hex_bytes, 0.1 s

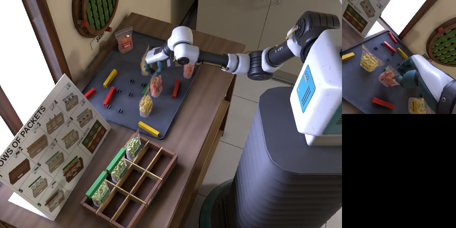R -55 1108 986, 3 100 0, -97 3 22, 0, tips 17 45 122, 21 58 123, 5 55 121, -10 40 66, -21 39 59. Base. Camera 2044, 0 82 58, 100 0 0

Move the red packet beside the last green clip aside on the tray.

8007FA70D800800800FFF800800800800800800800800800800800800800800800800800800
